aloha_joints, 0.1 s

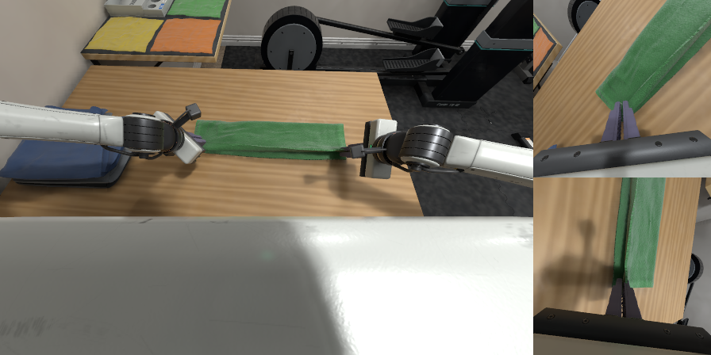R joints 60 65 -88 124 -144 56 -15, 471 -236 831, 53 13 -84, 85 -7 53, 3. L joints 92 48 -125 117 -146 54 51, 510 207 833, 57 -5 -82, -59 -72 -37, 6. Torso joints 377. Base. Head 0 63. Camera 133 0 1325, 45 0 -89, 0 -100 0
[1.608, 0.839, -2.174, 2.051, -2.555, 0.939, 0.893, 0.05, 1.045, 1.140, -1.536, 2.157, -2.514, 0.977, -0.259, 0.03, 0.377, 0.000, 0.000, 0.000, -0.001, 1.099]

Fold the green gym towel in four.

[1.611, 0.847, -2.177, 2.058, -2.550, 0.940, 0.886, 0.12, 1.038, 1.145, -1.537, 2.169, -2.532, 0.979, -0.247, 0.13, 0.377, 0.000, 0.000, 0.000, -0.001, 1.098]
